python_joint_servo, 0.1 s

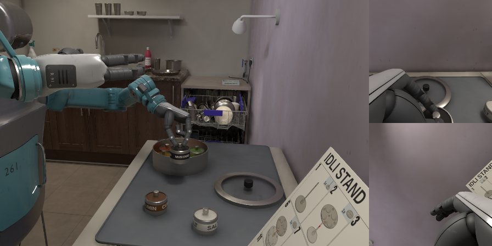R joints 60 52 0 139 -106 61 -57, 445 -158 408, 19 98 9, 98 -18 -10, 96, tips 15 -12 123, 21 106 124, 4 106 125. L joints 76 54 -54 122 -124 63 -91, 558 134 143, 13 -66 -74, -98 -19 0, 3, tips 15 -33 124, 16 -57 125, 6 -45 63. Torso joints 212. Camera 606 -710 456, -4 96 -29, 100 5 2
right.servo_j([1.045, 0.907, 0.002, 2.420, -1.858, 1.063, -1.003])
right.gripper.move(0.096)
right.move_thumb(0.015, -0.012, 0.123)
right.move_index(0.021, 0.106, 0.124)
right.move_middle(0.004, 0.106, 0.125)
left.servo_j([1.326, 0.948, -0.947, 2.126, -2.161, 1.095, -1.582])
left.gripper.move(0.003)
left.move_thumb(0.015, -0.033, 0.124)
left.move_index(0.016, -0.057, 0.125)
left.move_middle(0.006, -0.045, 0.063)
torso.move(0.212)

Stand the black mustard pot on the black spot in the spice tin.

left.servo_j([1.298, 1.053, -0.915, 2.082, -2.120, 1.045, -1.631])
left.gripper.move(0.000)
left.move_thumb(0.017, -0.044, 0.120)
left.move_index(0.018, -0.047, 0.121)
